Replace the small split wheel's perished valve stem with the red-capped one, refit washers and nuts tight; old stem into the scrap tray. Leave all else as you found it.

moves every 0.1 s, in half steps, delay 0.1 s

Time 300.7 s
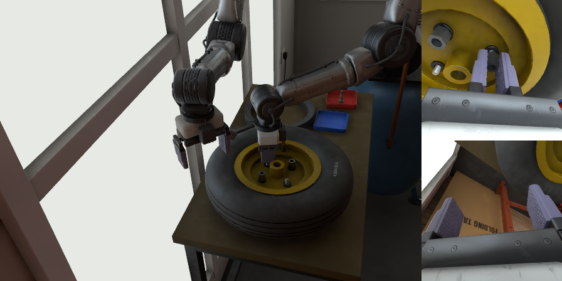C536 R480645435500600500591500541094e500609513 L521682473500600500507500600016e598610485

hold
L499502502500548500500
L499502502500596500500
L499502502500620500500e498484453
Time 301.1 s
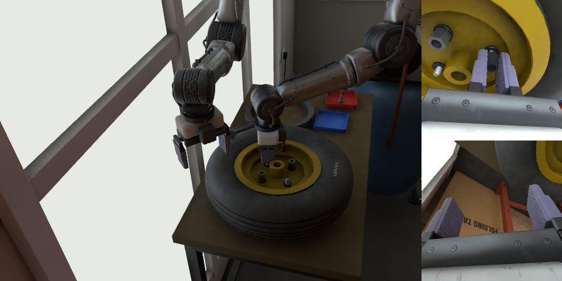C536 R480645435500600500591500541094e500609513 L521682473500600500518500598016e598610483

L499502502500622500500
L500502503500624500500
L500502503500624500500e493480459
L500502503500624500500
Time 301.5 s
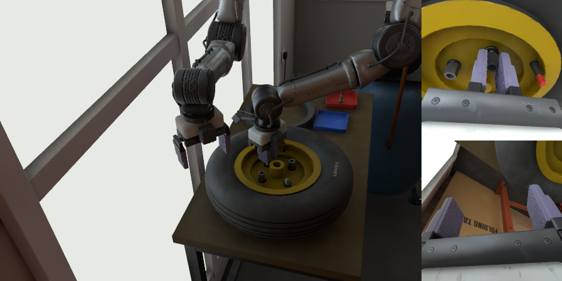C536 R480645435500600500591500541094e500609513 L521682473500600500586500551016e597607474

L500502503500622500500
L500502503500620500500e486476464
L502502504500622500500
L502502504500622500500
